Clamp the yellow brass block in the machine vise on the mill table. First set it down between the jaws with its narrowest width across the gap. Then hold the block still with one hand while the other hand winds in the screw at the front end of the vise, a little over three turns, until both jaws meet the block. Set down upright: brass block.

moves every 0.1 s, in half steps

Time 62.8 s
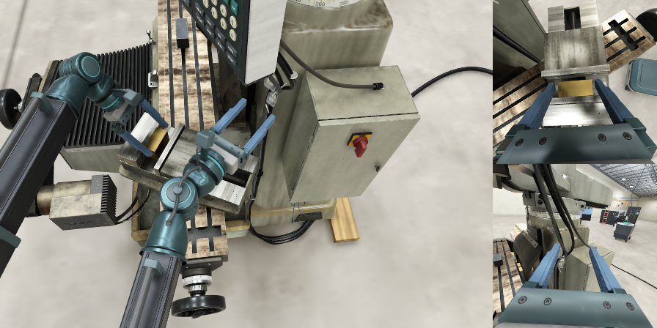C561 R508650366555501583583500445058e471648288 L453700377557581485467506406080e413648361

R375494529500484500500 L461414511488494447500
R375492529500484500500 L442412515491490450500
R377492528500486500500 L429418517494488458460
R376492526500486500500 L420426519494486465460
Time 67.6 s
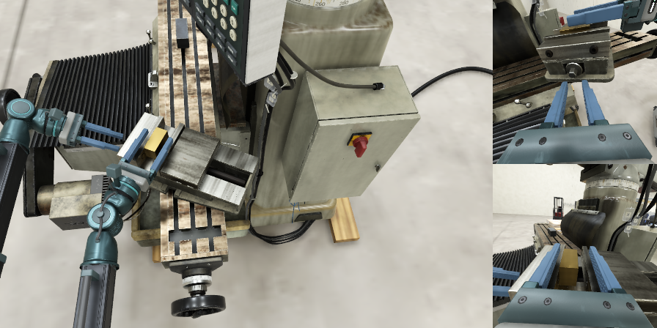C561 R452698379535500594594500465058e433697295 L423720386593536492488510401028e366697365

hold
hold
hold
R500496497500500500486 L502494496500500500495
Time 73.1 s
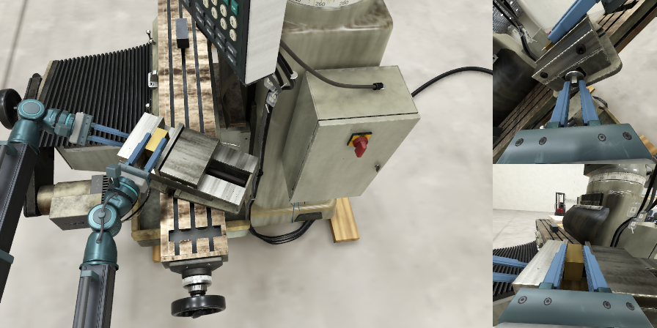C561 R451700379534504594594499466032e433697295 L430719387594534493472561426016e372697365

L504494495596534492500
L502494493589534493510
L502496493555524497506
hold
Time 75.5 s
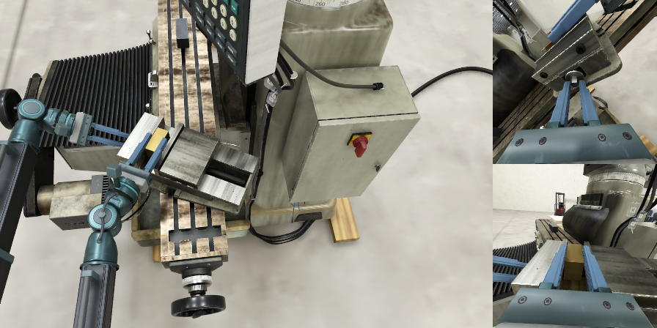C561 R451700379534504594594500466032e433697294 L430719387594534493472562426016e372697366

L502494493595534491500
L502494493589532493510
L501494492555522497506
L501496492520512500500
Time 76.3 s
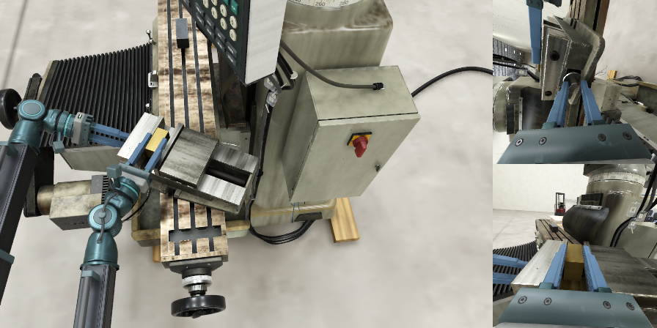C561 R451700379534504594594500466032e433697294 L431719387594533493466589471023e372697365

L498496497461486504500
L495494496426472507500
L495494496411466507500
L498496497409466507500
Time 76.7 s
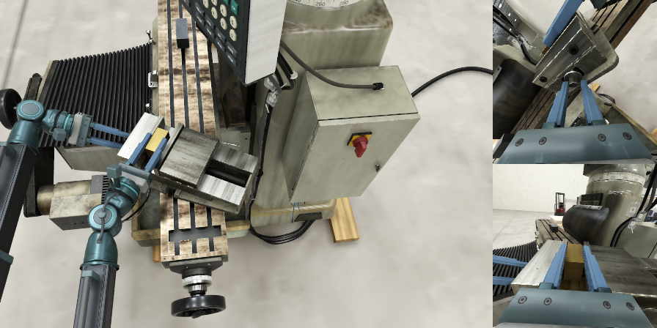C561 R451700379534504594594500466032e433697294 L430719386594534493474558423023e372697365

L502496496407466508500
L506496495414468508477
L505494494448480503500
L502494496483494500500
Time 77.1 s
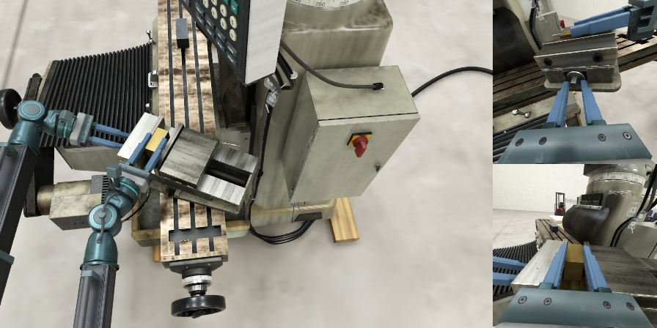C561 R451700379534504594594500466032e433697294 L431719386594534493489512401018e372697364

hold
hold
hold
L499494496507500500500
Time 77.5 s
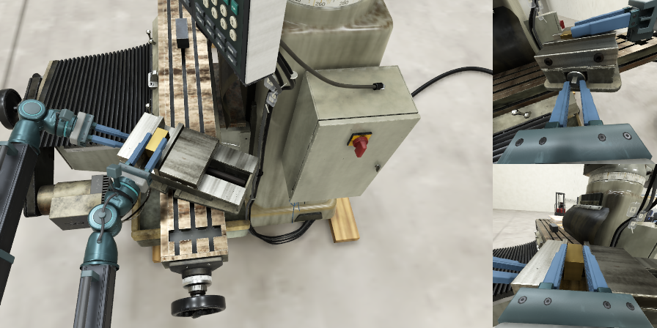C561 R451700379534504594594500466032e433697294 L431719386594534492487512402018e372697365

L500494497539512496500
L500494497574526493500
L500494497590532491500
L502494496595534491500
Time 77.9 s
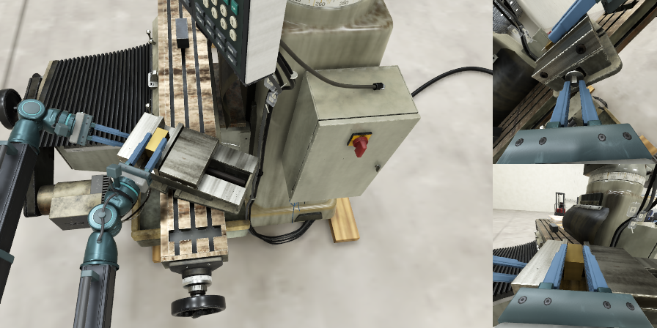C561 R451700379534504594594500466032e433697294 L430719387594534493472561426016e372697365

L502494493596534492500
L502494493589534493500
L501494492555524497500
L501496492520512500500
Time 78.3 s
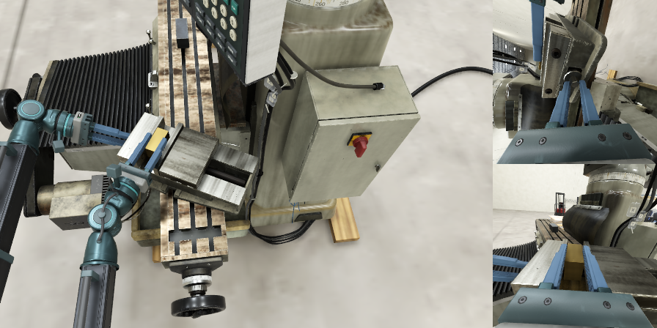C561 R451700379534504594594499466032e433697294 L430718387594533494467590470018e372697365

hold
hold
L501496492501502502510
L501496492501502502505
hold
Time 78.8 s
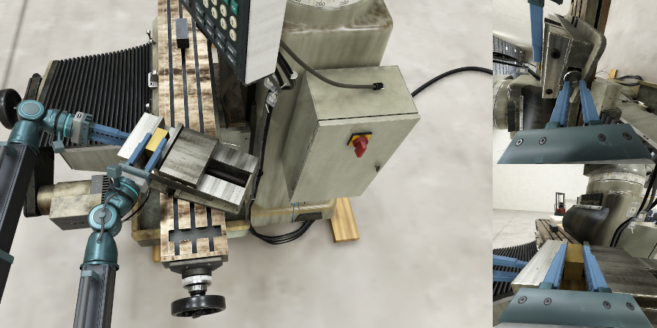C561 R451700379534504594594500466032e433697294 L430718387594533494467590471018e372697365

hold
hold
hold
L500496497494500502500
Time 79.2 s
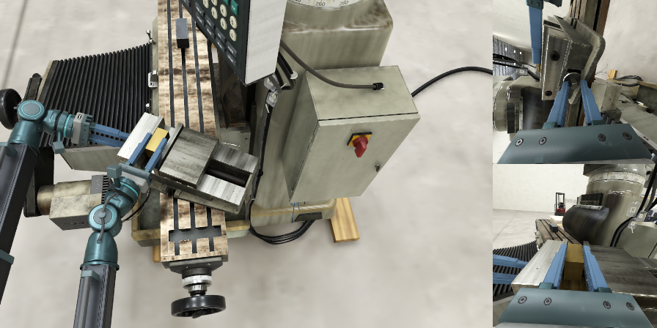C561 R451700379534504594594500466032e433697294 L431719387594533493466590472023e372697365

L498496497461486504500
L495496496426474507500
L495496496411468507500
L498496497407466508500
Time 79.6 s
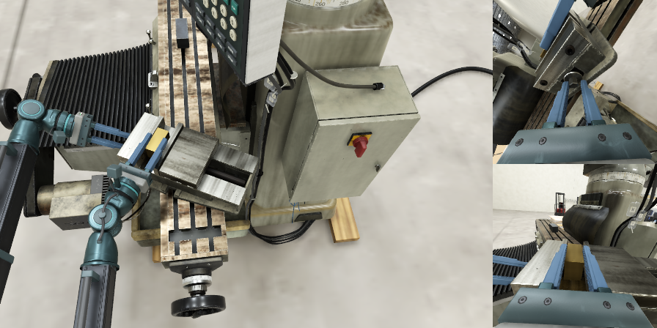C561 R451700379534504594594500466032e433697294 L430719386594534492471565429023e372697365

L501496494407464508500
L504496495414468508477
L504494495448480503500
hold
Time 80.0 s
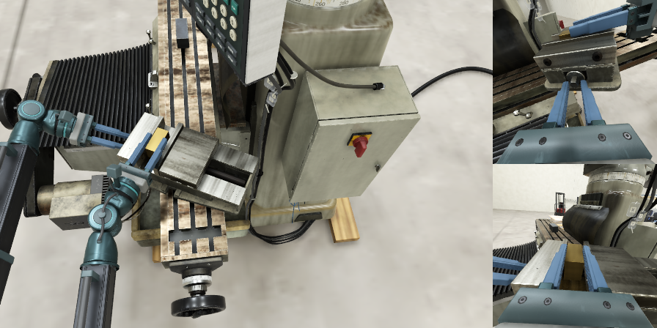C561 R451700379534504594594500466032e433697294 L430719386594534493488512401023e372697364

L500494497497500500500
hold
hold
L501494494507502500500
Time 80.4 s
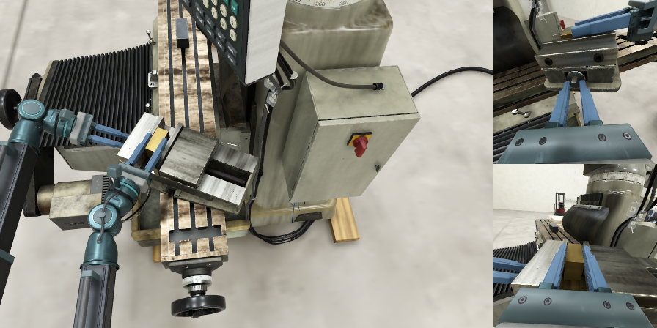C561 R451700379534504594594500466032e433697294 L430719386594534492488511401018e372697365

L500494497539512496500
L500494497574526493500
L502494496591532493500
L504494495595534491500
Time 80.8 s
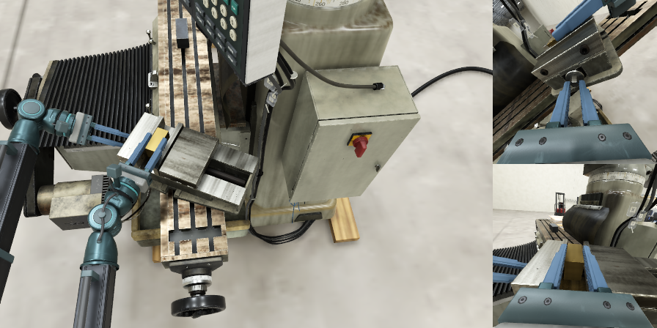C561 R451700379534504594594500466032e433697294 L430719387594534493474554420016e372697365

L502494493595534491500
L502494493589534493510
L501494492555524497506
L501496492520510500500
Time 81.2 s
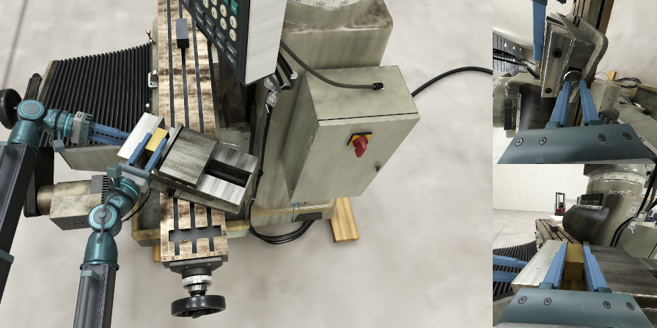C561 R451700379534504594594500466032e433697294 L431718387594533494467589469018e372697365

hold
hold
hold
L500494497494500502500
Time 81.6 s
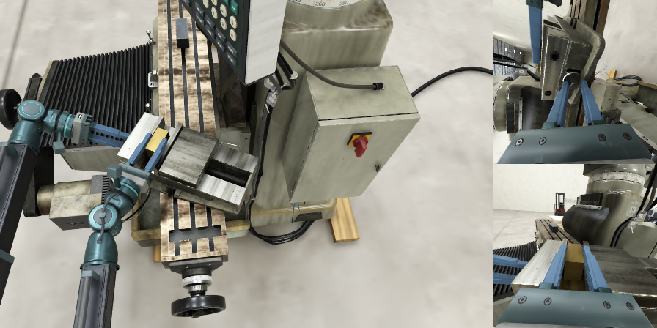C561 R451700379534504594594500466032e433697294 L431719387594533493466590471023e372697365

L498494497461488504500
L495496496428474506500
L495496496411466507500
L499496496407464508500
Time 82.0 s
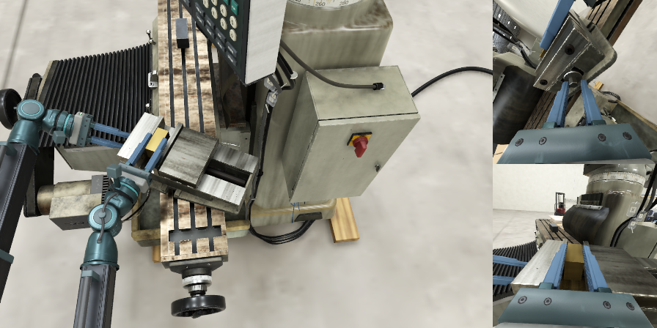C561 R451700379534504594594500466032e433697294 L430719387594534493471565429023e372697365

L501496494407466508500
L505494494416468507477
L505494496448480503500
L502494496481494501500
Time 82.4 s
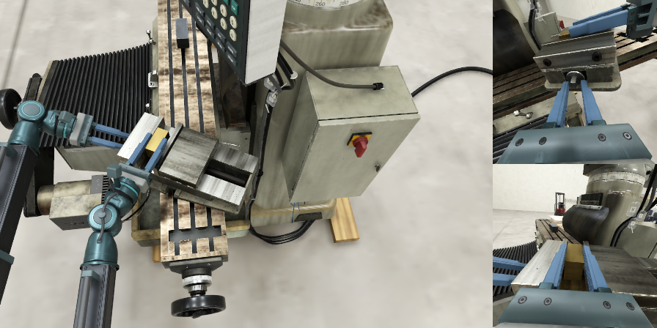C561 R451700379534504594594500466032e433697294 L431719386594534493488513402023e372697364

hold
hold
hold
L499494496507502500500
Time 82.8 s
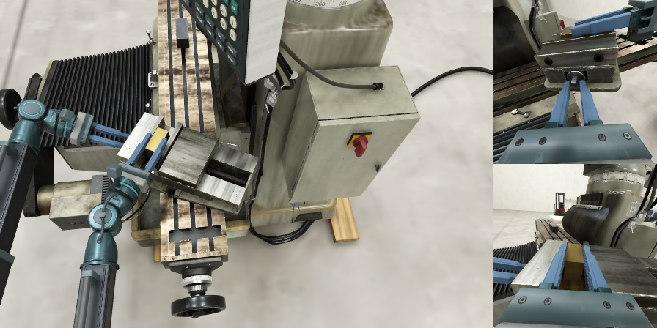C561 R451700379534504594594500466032e433697294 L431719386594534492488511401018e372697365

L499494496539512496500
L500492497574526493500
L502492496590532491500
L502492493595534491500
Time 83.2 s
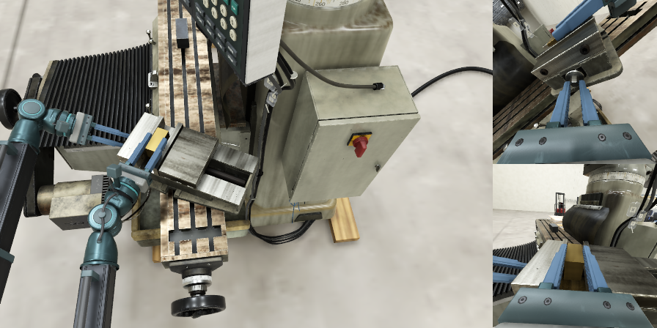C561 R451700379534504594594499466032e433697294 L430719387594534493474554420016e372697365

L502492493596534492500
L501492492589534493510
L501494492556524496506
L500496490522512499500
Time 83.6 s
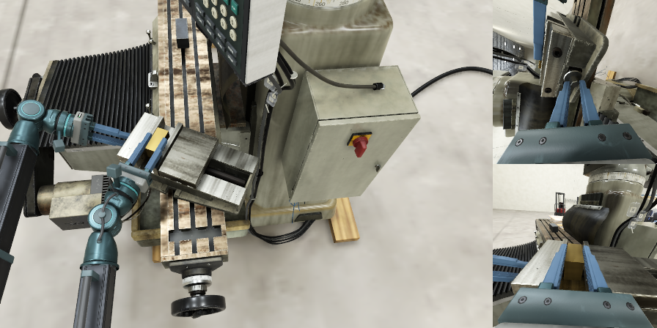C561 R451700379534504594594500466032e433697294 L431718387594533494467589469023e372697365

hold
L500496497496500501500
L498496497462488503500
L495496496428474506500
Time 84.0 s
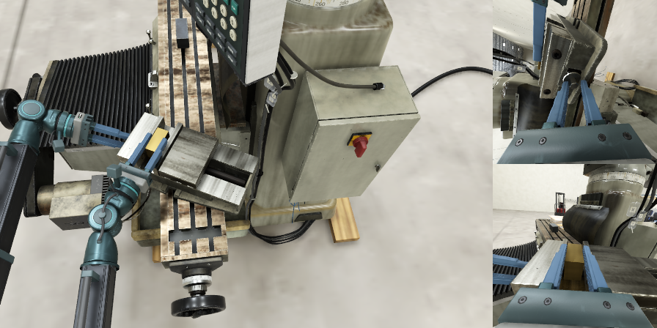C561 R451700379534504594594500466032e433697294 L430719386594533493467585459023e372697365

L495496496411466507500
L498496497407466508500
L502496496407466508500
L504496495414468508477
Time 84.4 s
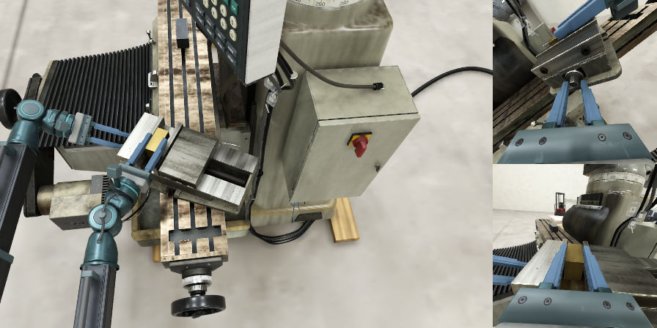C561 R451700379534504594594500466032e433697294 L430719387594534493481534408023e372697365

L505494494448480503500
L502494496483494500500
hold
L499494496500500500500
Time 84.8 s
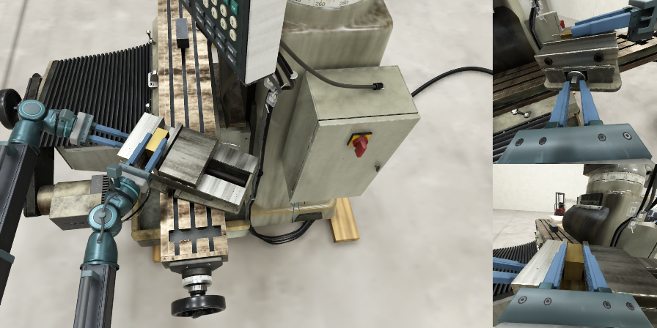C561 R451700379534504594594500466032e433697294 L431719386594534492488511401018e372697365

hold
L499494496507500500500
L499494496539512496500
L500494497574526493500
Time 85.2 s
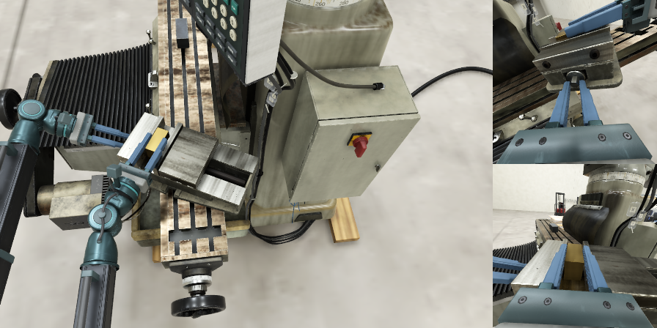C561 R451700379534504594594500466032e433697294 L430719387594534493482531407017e372697365

L502492496591532493500
L502492493596534492500
L502492493596536492500
L501494492589534493500
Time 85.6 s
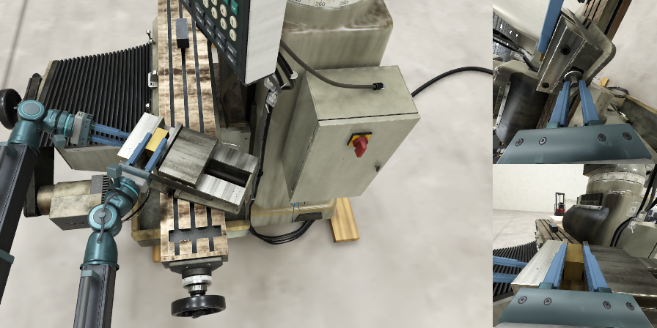C561 R451700379534504594594499466032e433697294 L431719387594533494468583454017e372697365

L501494492556524496500
hold
hold
L500496490504504502500
hold
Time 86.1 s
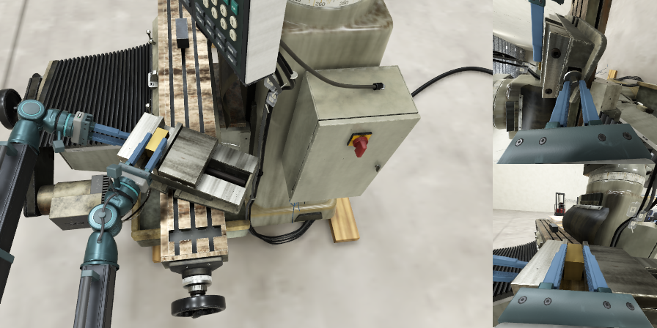C561 R451700379534504594594500466032e433697294 L431718387594533494467590470018e372697365

hold
L500496490503504500510
L500496490501504502505
hold
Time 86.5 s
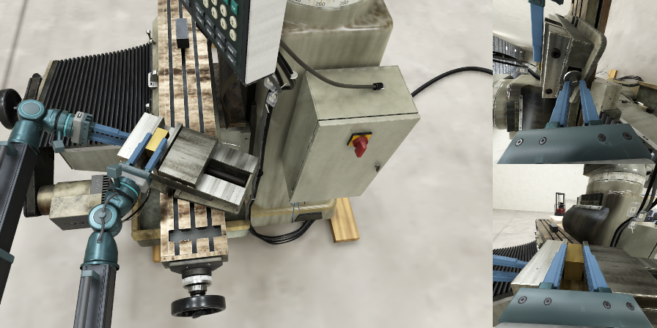C561 R451700379534504594594500466032e433697294 L431718387594533493467590470023e372697365

hold
L501496494496500501500
L498496497464486504500
L495496496428474506500
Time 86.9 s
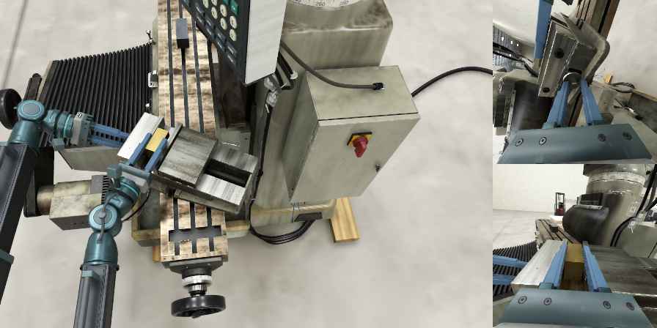C561 R451700379534504594594500466032e433697294 L430719386594533493468581451023e372697365

L495496496411468507500
L498496497407466508500
L500496497407466508500
L504496495414468508477
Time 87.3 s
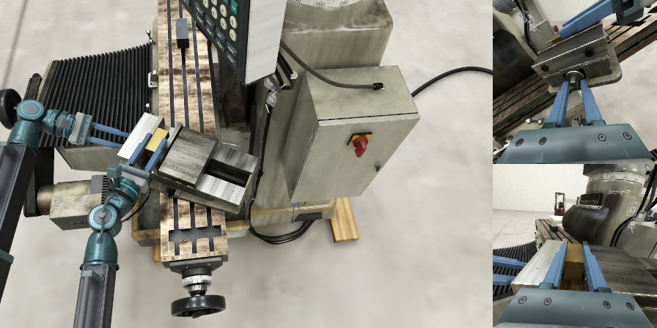C561 R451700379534504594594500466032e433697294 L430719386594534493483527405022e372697365

L504496495446480504500
hold
hold
L499494496507502500500
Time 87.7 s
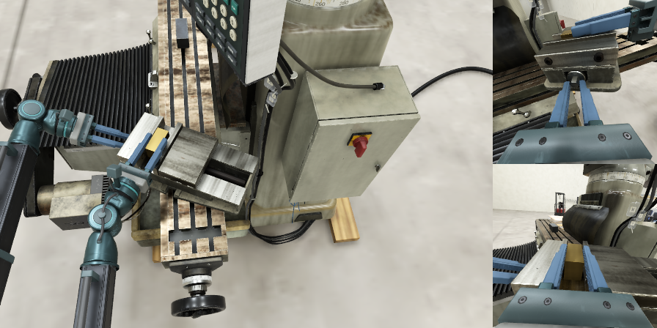C561 R451700379534504594594500466032e433697294 L431719386594534492488512401018e372697365

L499494496539514496500
L500492497574526493500
L502492496591532493500
L502492493596534492500
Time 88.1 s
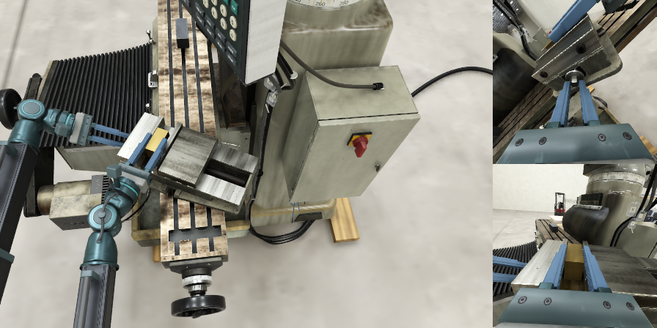C561 R451700379534504594594500466032e433697294 L430719387594534493473561426016e372697365

L502492493596536492500
L501492492589534493510
L500494490556524496506
L500496490
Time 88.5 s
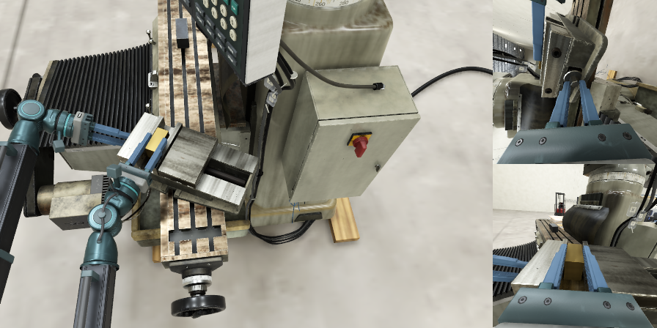C561 R451700379534504594594500466032e433697294 L431718387594533494467589469018e372697365

L500496490507506500500
hold
hold
L500496497494500502500
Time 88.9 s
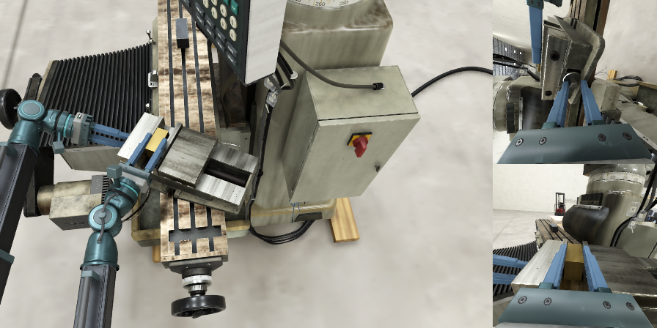C561 R451700379534504594594500466032e433697294 L431719387594533493466589471023e372697365

L498496497461486504500
L495494496428474506500
L495494496411468507500
L498496497407466508500
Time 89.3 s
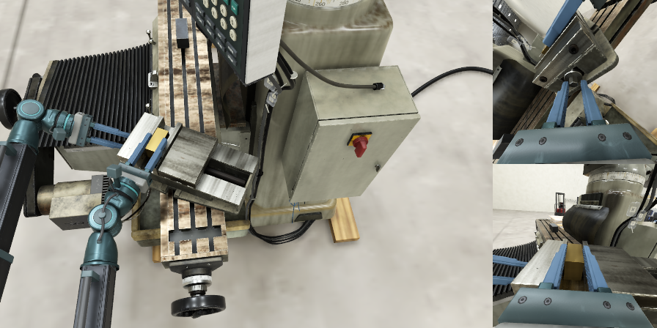C561 R451700379534504594594500466032e433697294 L430719387594534492473557423023e372697365

L502496493407466508500
L505494494416468507477
L504494495448480503500
L502494496
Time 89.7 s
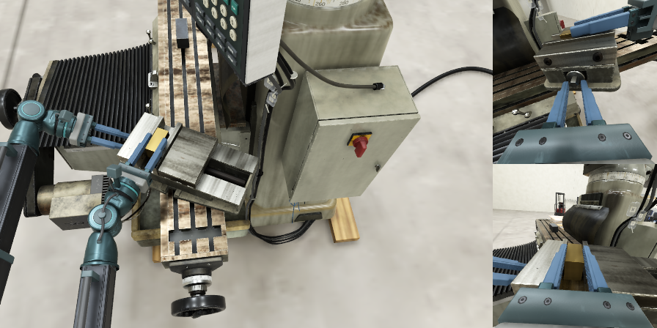C561 R451700379534504594594500466032e433697294 L430719386594534493488512401021e372697364

L500494497497498500500
L501494494500500500500
hold
L501494494507502500500
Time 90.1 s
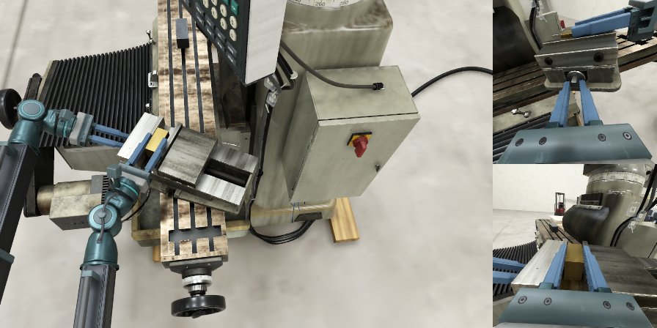C561 R451700379534504594594500466032e433697294 L430719386594534492488512401018e372697365

L501494494539514496500
L502494496574526493500
L502492496591532493500
L502492493596534492500
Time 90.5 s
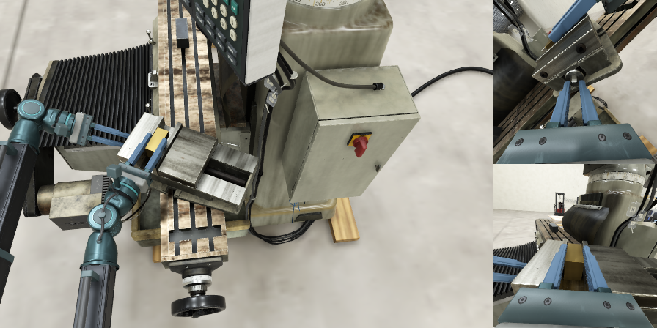C561 R451700379534504594594500466032e433697294 L430719387594534493473561426016e372697365

L502492493596536492500
L501492492589534493510
L501494492556524496506
L502496489522512499500
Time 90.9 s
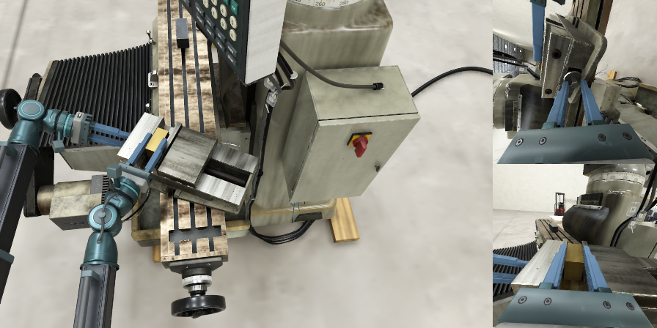C561 R451700379534504594594500466032e433697294 L431718387594533493467589470026e372697365

hold
L499496496496500501500
L496494498462486503500
L493496498428474506500
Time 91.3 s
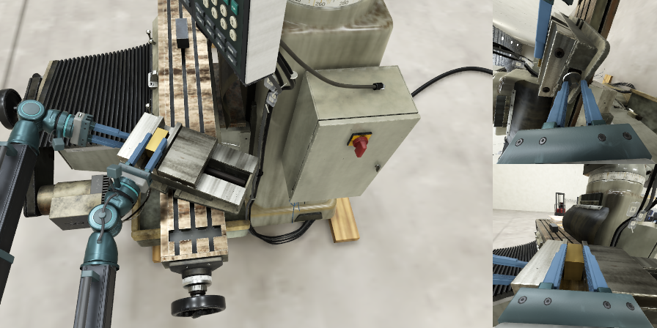C561 R451700379534504594594500466032e433697294 L430719387594533493468581451023e372697365

L495496496411468507500
L499496496407466508500
L502496496407466508500
L505496494416468507476
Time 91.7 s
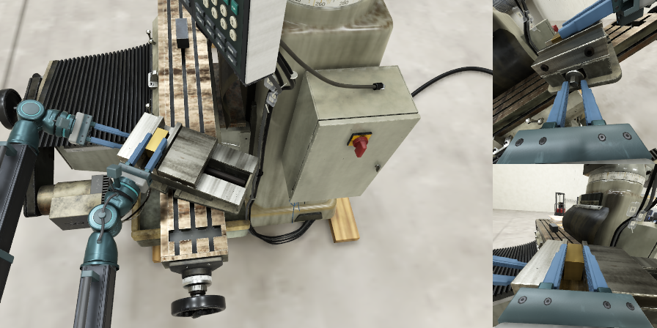C561 R451700379534504594594500466032e433697294 L430719386594534493483527405023e372697365

L505494494448480503500
L502494496481494501500
hold
L499494496507502500500
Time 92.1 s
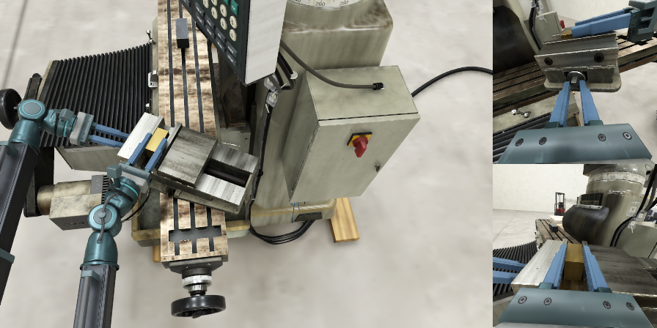C561 R451700379534504594594500466032e433697294 L431719386594534492487511401018e372697365

L499494496539512496500
L499494496574526493500
L501494494593532492500
L501492494597534491500
